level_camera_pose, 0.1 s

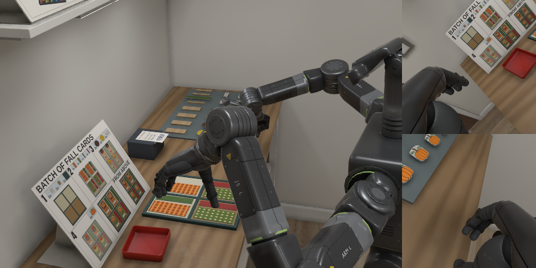R 183 843 1559, -1 100 -3, 39 4 92, 36, tips 15 22 125, 23 73 125, 6 72 125, -10 40 66, -22 39 59. L -39 558 781, 0 100 0, 87 0 -50, 96, tips 15 12 123, 21 -106 124, 4 -106 125, -13 -107 122, -28 -104 102. Base. Camera 1725, -1 47 88, 100 3 0
R546711640499600497539504592036t500500500i500500500m500500500r500500500l500500500 L490640445500600500587500450096t500500500i500500500m500500500r500500500l500500500 B500500500

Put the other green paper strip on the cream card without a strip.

R554711652499600498545502590036
